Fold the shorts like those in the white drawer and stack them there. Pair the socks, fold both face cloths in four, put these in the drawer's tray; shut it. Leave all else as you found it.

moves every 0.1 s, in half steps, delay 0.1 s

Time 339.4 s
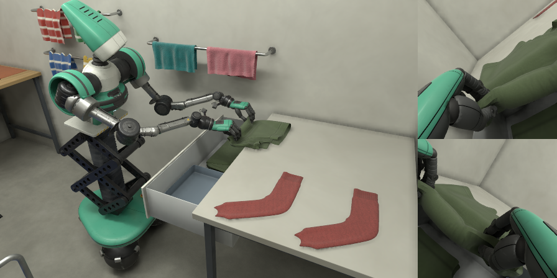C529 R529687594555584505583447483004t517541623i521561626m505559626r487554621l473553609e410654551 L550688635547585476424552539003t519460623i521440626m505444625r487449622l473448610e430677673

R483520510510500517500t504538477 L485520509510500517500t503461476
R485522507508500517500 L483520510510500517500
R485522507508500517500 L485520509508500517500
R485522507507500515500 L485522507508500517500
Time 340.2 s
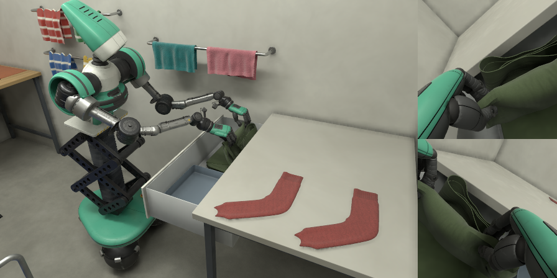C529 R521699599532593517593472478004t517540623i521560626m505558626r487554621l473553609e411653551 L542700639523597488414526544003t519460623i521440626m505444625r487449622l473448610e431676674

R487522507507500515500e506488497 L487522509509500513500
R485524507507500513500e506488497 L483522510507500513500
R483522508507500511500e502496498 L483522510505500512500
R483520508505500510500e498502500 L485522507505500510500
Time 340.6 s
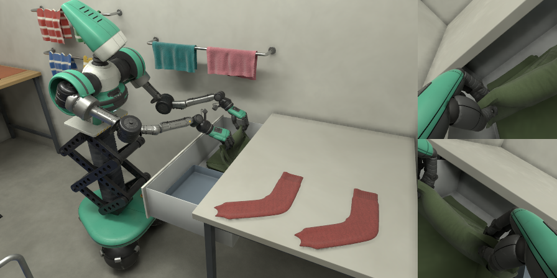C529 R519703600524595521595481477004t517540623i521560626m505558625r487553621l473553609e411651551 L539704641514599493412516545003t519460623i521440626m505444625r487449622l473448610e431676674

R481524508503500510500 L483524508505500510500
R483522508503500508500i498471487 L483522508505500508500
R485518507505500508500 L485516507503500508500
R489512507 L489512507503500506500
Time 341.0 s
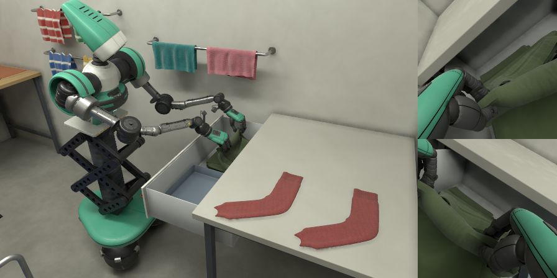C529 R514709602517595524597488477004t517539623i522559626m505558625r487553621l473553609e411653551 L535710643508600496411509545003t519460623i521440626m505444625r487449622l473448610e430677675

R492506503502500504500t505540475m500486493l500499500
R496500502500500502500
R500498500
L498498500
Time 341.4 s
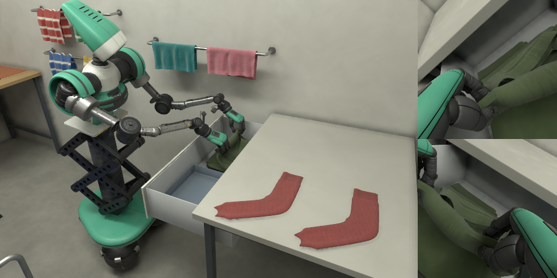C529 R513710603516595525597490477004t517539623i522559626m505558625r487553621l473552609e410653551 L534710643507600497411507545003t519460623i521440626m505444625r487449622l473448610e430677676

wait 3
Rt504541475
hold
L500498500
R502492498 L502492498
R504484498500500498500 L504484498
R506478496 L506476496498498498500
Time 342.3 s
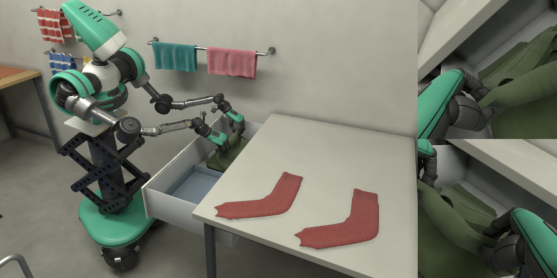C529 R514709603516596525597490477004t517539623i522559626m505558625r487553621l473552609e411653551 L534710643507600497411507545003t519460623i521440626m505444625r487449622l473448610e430677675

R508474495498500498500 L508472495
R511472493498500498500 L510472495498500498500
R511472493498500496500 L512472495500500498500
R511474493 L512474495500500498500
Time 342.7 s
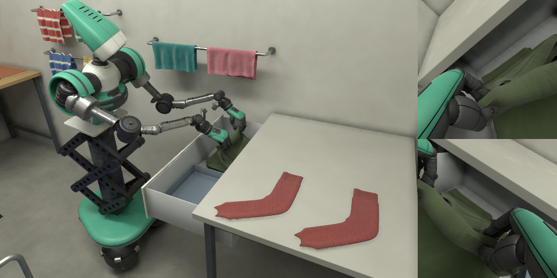C529 R516704602518595524597488477004t517539623i522559626m505558625r487553621l473552609e411651551 L536705642508600496411509545003t519460623i521440626m505444625r487449622l473448610e432676675

R513474493500500496500 L513472493498500496500
R513476493498500496500 L513474493498500496500
R515476491498500496500 L513474493498500496500
R515476493498500496500i497471486e508482499 L515474493498500496500
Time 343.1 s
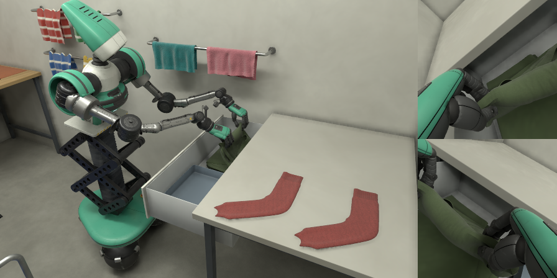C529 R519698600521595523596485477004t517539623i522559627m505558625r487553621l473552609e413648550 L539699640511599494411512545003t519460623i521440626m505444625r487449622l473448610e435673674

R517476492498500496500e512474497 L517476492498500496500
R517478490498500496500e512470497 L517478490498498496500
R517480490498500496500e512470499 L517478490498498496500
R515482493e508476501 L515480493500500496500
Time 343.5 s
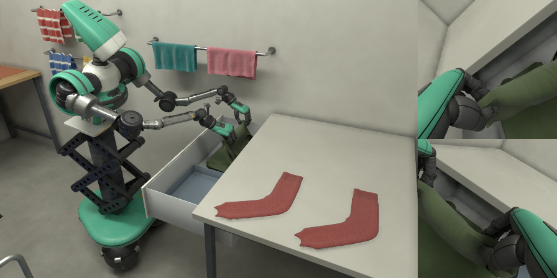C529 R522694598523595521596482477004t517539623i522559627m505558625r487553621l473552609e415644550 L543695639513599493412515544003t519460623i521440626m505444625r487449622l473448610e437672673

R511486493498500498500e508482501 L512486495500500496500
Re504490500
R502496498500500498500 L502496498
R498498500 L500496500
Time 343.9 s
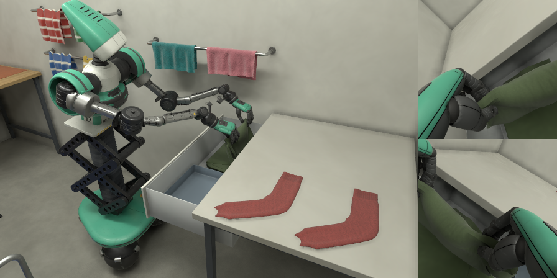C529 R525691597525595520595480478004t517539623i522559627m505558625r487553621l473552609e416640550 L546692637515599492412517544003t519460623i521440626m505444625r487449622l473448610e439670671

R498498500
hold
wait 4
R498498502
L498496500
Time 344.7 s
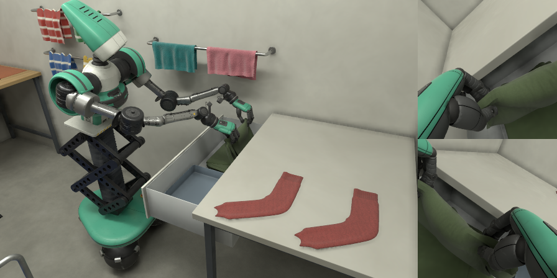C529 R525691597525595521595480478004t517539623i522559627m505558625r487553621l473552609e416640550 L546692637515598492412517544003t519460623i521440626m505444625r487449622l473448610e439670671

hold
hold
L500498500
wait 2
R504494498498500496500 L504494498498500496500
R507488493495500492500 L508488495495500492500
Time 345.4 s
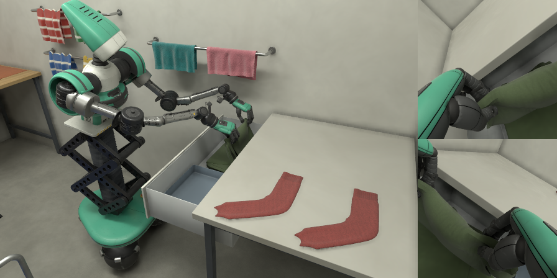C529 R525691597525595520595479478004t517539623i522559627m505558625r487553621l473552609e416640550 L546692637516598492412518544003t519460623i521440626m505444625r487449622l473448610e439670671

R513482491493500489500 L513482493493502489500
R517478490493500485500i497471486 L517478490493502485500
R519478490492500483500 L519478488492500483500
R519478490490500483500 L517478490490500483500
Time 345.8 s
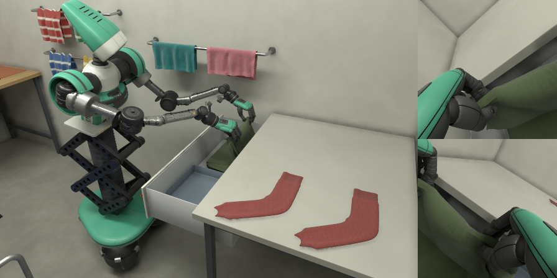C529 R529688595534593516593469479004t517540623i522559627m505558625r487553621l473552609e416640550 L549688635525596487415528544003t519460623i521440626m505444625r487449622l473448610e439671671

R519478490490500483500 L517480490490500481500
R517478490492500483500 L517480490490500481500
R515484491493500485500m500485493 L515484493493500485500i498530486
R511488493493500489500 L511486493493500489500
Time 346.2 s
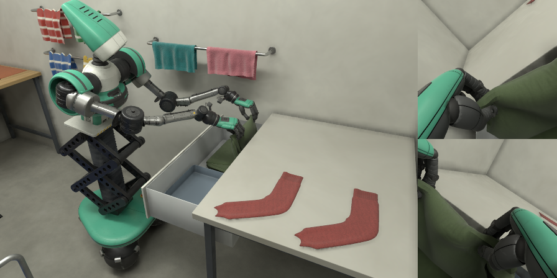C529 R533684593544589511589458481004t517540623i521560627m505558626r487553621l473552609e416640550 L553685633536592482419540542002t519459623i521440626m505444625r487449622l473448610e438671670

Lt502461476i498530486
R500496500l500499500 Lm500513494r500501499
hold
hold
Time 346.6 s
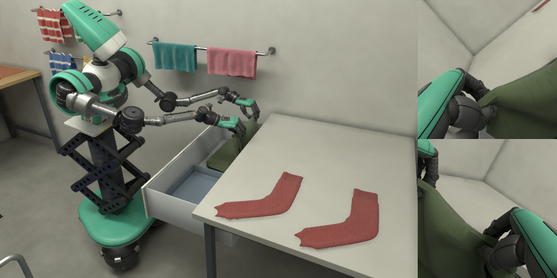C529 R535682592548587508587453482004t518540623i521560627m505558626r487553621l473552609e416640551 L555683632540589479421546540003t520459623i521440627m505444625r487450622l473448610e438671670

L500498500t502460476l500501500
R500498500500500498500
hold
Li498531486
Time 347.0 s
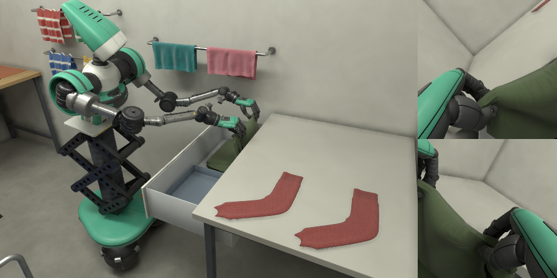C529 R535682592549587508586453482004t518540623i521560627m505558626r487553621l473551609e416640551 L555683632540589479421546540002t520459623i521440627m505444625r487450621l473449610e438671670

Lt502460475
R498500500 L498498500r501501500
R494504503502500502500 L494504503502500502500
R488510505503500506500 L488510505502500504500
R483516508503500508500 L483516510505500508500r500501500
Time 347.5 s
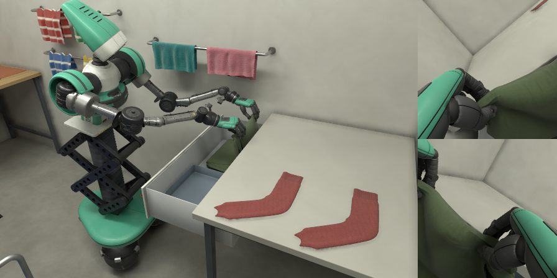C529 R534683592548587509587454482004t518540623i521560627m505558626r487553621l473551609e416641550 L555684632539590480420544541002t519459623i520440627m505444625r488450622l473449610e438671670

R479522510505502510500 L479522512505498510500m500513493
R477524510505502510500e497502494 L477524512505498510500
R477524512505500510500 L477524512505500510500
R479524510505500510500 L477524512505500512500
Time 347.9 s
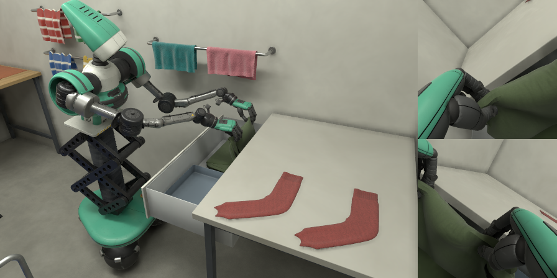C529 R530688594542590512590460480004t517540623i521560627m505558626r487553621l473551609e415642549 L550689635534593483417538542002t519459623i520440627m504444625r487450622l473449610e435673671

R477526510505500512500 L477524510505500512500
R477524510505500512500 L479526512507500511500
R479524510505500512500 L479524512507500511500
R479524510507500511500 L479524512507500511500
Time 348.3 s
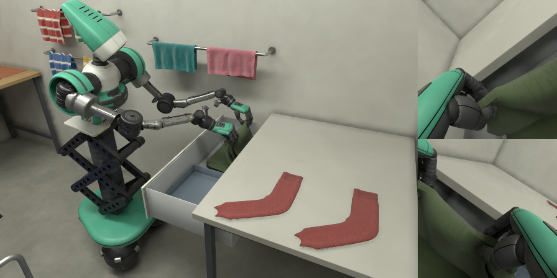C529 R525694597535592515593469479004t517540623i521560627m505558626r487553621l473551609e415643549 L545695637526596487415529543002t519460624i520440627m504444625r487450622l473449610e433674673

R479526512507500511500 L479526510505500512500
R477526512505500512500 L479526510505500512500
R477526512505500512500 L479526512505500512500e492506499
R479524510505500512500 L477524512505500512500
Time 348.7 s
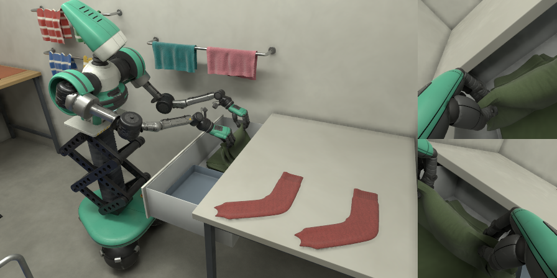C529 R520700600527594520595477478004t517540623i521559627m505558626r487553621l473551609e414646549 L540701640518598491413520544002t519460624i520440627m504444625r487450622l473449610e432675675

R479524510505500510500 L477526510505500510500
R479524510505500508500i498470486 L479526512505500508500
R477526510503500508500 L479524510505500508500
R481520510503500508500 L483520510505500508500
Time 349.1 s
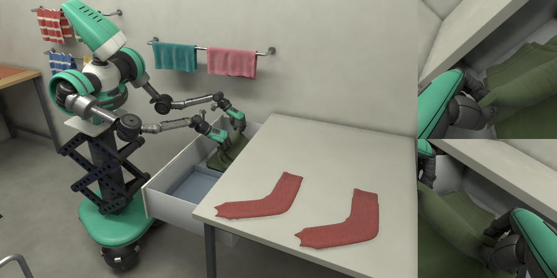C529 R515707602520595523596485477004t517539623i521559627m505557626r487553621l473551609e412649549 L535707643511599495412512545002t519460624i520440627m504444625r487450622l473449610e429677675

R487514507503500506500t505541475 L487514507503500506500
R492508505 L492508505502500504500
Re502494500
hold
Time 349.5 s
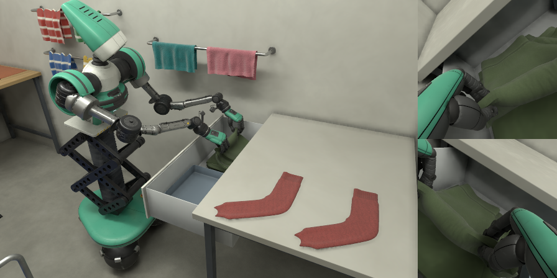C529 R513709603518595524596488477004t517539624i521559627m505557626r487553621l473551609e412650549 L533710644508600497411508545002t519460624i520440627m504445625r487450622l473449610e428678676

hold
hold
hold
R496500502 L496500500
R492504503 L492504503
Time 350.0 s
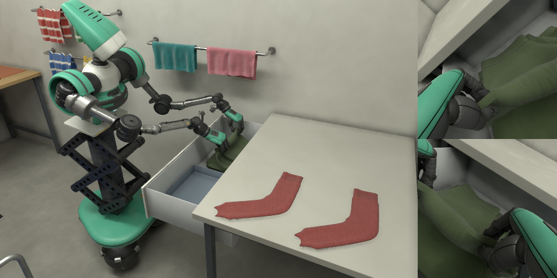C529 R513709603518595524596488477004t517539624i521559627m505557626r487553621l473551609e412649549 L533710644508600497411508545002t519460624i520440627m504445625r487450622l473449610e428677676

R486510505500500502500 L488510505
R485514507 L485514507
R485514507 L485514507500498502500
R485512507 L485514507
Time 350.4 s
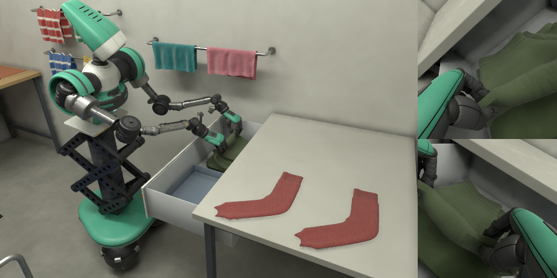C529 R510712605517596524597488477004t517539624i521559627m505557626r487553621l473551609e411651548 L530712645507600497411508545002t519460624i520440627m504445625r487450622l473449610e425679677

R483512508502500502500 L485514507
R485514507 L483514508
R487512507 L487512507
R489508507 L490508505
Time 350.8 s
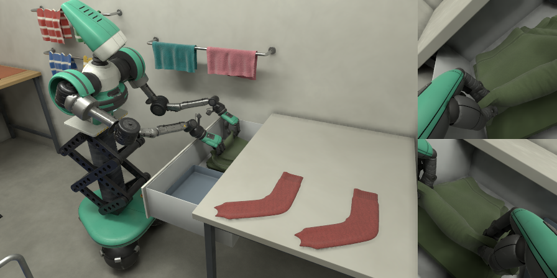C529 R507715606517595525597489477004t517539624i521559627m505557626r487553621l473551609e410652548 L527715646507600497411508545002t519460624i520440627m504445625r487450622l473449610e423680678

L494504503500500502500
hold
hold
hold
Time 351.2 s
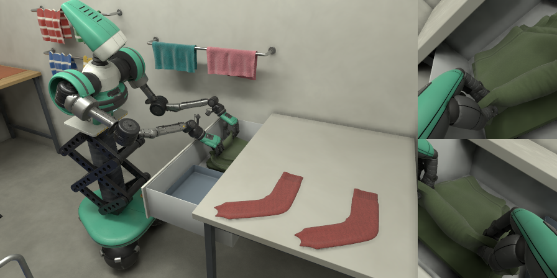C529 R506715607517595525597489477004t517539624i521559627m505557626r487553621l473551609e409653548 L526716647506600497411507545002t519460624i520440627m504445625r487450622l473449610e422681679

hold
R500498500500500502500t504538479i498473488m499487494r501497499l500501500 Lt502462478i499528487m500511494r500500499l500499500
R500498500500500504500t501524490i499483493m499492497r501500500l499504500 L500498502500500502500t499477490i500518493m500506497r500497500l499496500
R500498500502500504500t499500499i500500498m499503499r500508501l499509500 Lt496501499i500502498m500495500r500492500l499491500
Rt498498501i500499499m501500500r499504501l500507500 L500498500502500504500t496503500m500498500l500493500
R500498498500500502500t498492500i500504498m500505499r499509500l500508500 Lt495509500i500496498m500493500r501490499l500492500
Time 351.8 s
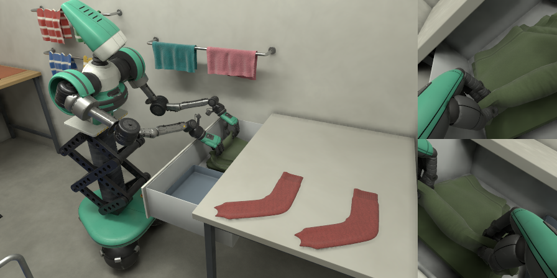C529 R506715607515596526597491477006t517538624i521559626m504558626r488556621l472555609e410653548 L526716647506600497411506545005t519461624i521440627m504443625r487446622l472445609e422681679

R500498498500500504500t498495500i500501499m500502500r500502500 Lt496505500i500500499m500497500r500495500l500496500
R500498500502502504500t499491499i499507499m500508499r500507500l500508500 L500498500500500502500t497509500i500494499m500493500r500493500l500492500
Rt499495499i500503500m500502500r500502500l500504500 L500498500502500504500i500496500m500497500r500497500l500495500
R500498500502500502500t499491499i500507500m500506500r500507500l500508500 Lt500511499i500492500m500493500r500492500l500491500
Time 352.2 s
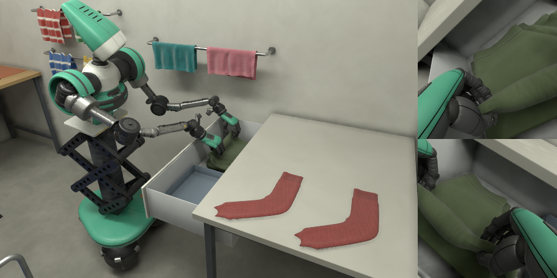C529 R506715607513596526597494476018t515530624i521562625m504563625r487563622l472564609e410652549 L526716647504600498411504545018t514470624i521437625m504437625r488437622l472436610e423680679

R500498498502500504500t500498500i500503500m500503500r500504500l500504500 L500496500500500502500t501502500i500497500m500497500r500496500l500496500
R500496498500500504500t501495500i500508500m500508500r500509500l500509500 L500496500500500504500t502504500i500494500m500493500r500492500l500492500
R500494498t501499501i500504501m500504500r500504500l500504500 L500494500t501501500m500496500r500496500l500496500
R500494500500500502500t501493500i500508500m500508500r500508500l500508500 L500494498502500502500t501507500i500491500m500491500r500491500l500491500
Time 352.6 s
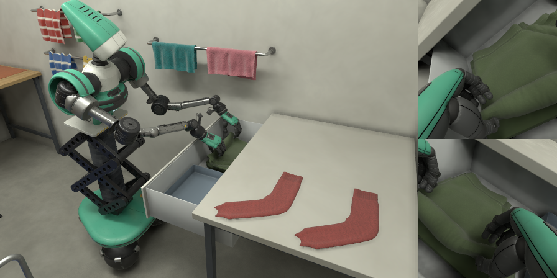C529 R506715606511596528597496476031t514523624i521569625m504569625r487570622l472572609e410652549 L526716647501600499411502545032t514478624i521430625m504431625r488430622l472428610e424679678

R500494498502500504500t500498500i500503500m500503500r500502500l500503500 L500494498502500502500t500502500i500498500m500497500r500498500l500498500
R502494498t500493500i500507500m500507500r500507500l500507500 L500494498502500504500t500506500i500494500m500494500r500494500l500494499
R502494498502500502500t500490500i500510500m500510500r500510500l501509500 L500494500t500509500i500491500m500491500r500490500l500491500
Ll500491500
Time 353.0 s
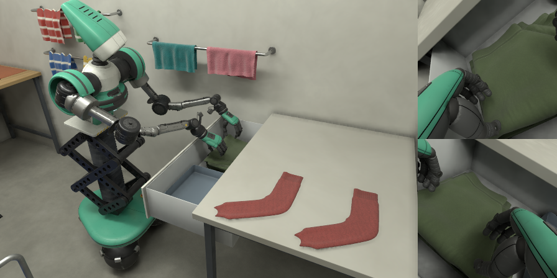C529 R506714606509595528597498476044t515518624i521576625m504576625r487576622l472579610e410651548 L526715647499600500411499545044t515483624i521424625m504424625r488424622l472422609e426679678

Rl500505500
L500498500
hold
hold
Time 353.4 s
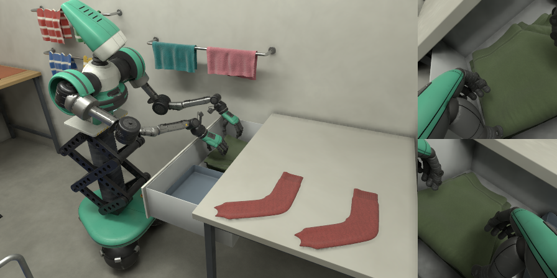C529 R506713606508595529597499476062t515509624i521585625m504585625r487585622l472588610e410651548 L526714647499600500411499545061t515491624i521415625m504415625r488414622l473413610e426679678

hold
R500490500 L500490500
R500478500500500502500 L500480500
R500468498 L500468500502500502500
R500462498e507480485 L498462498
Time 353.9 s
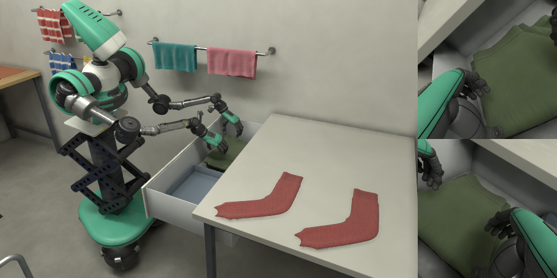C529 R506711606508595529597499476062t515508624i521585625m504585625r487585622l472588610e411650548 L526712647499600500411499545061t515491624i521415625m504415625r488414622l473413610e426678678

R500460498 L500458498
R498460498l500501499 L500460498r500501500
R500458496498500498500 L498460496
R498458496497500494500t500502500i500499500m500499500r500499500l500498500 L497460494498502496500t500499500i500501500m500501500r500502500l500501500
